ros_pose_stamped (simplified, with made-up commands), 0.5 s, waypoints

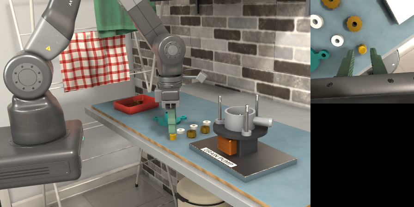R 433 -33 51, 0 0 -100, -23 -97 0, 30. Camera 257 -953 408, 13 95 -29, 99 -16 -6
pose: {position: {x: 0.4330, y: -0.0334, z: 0.0506}, orientation: {x: -0.993, y: 0.115, z: 0.002, w: 0.001}}
gripper: {position: 0.0302}

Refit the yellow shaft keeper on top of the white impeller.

pose: {position: {x: 0.4336, y: -0.0331, z: 0.0287}, orientation: {x: -0.993, y: 0.114, z: 0.002, w: 0.000}}
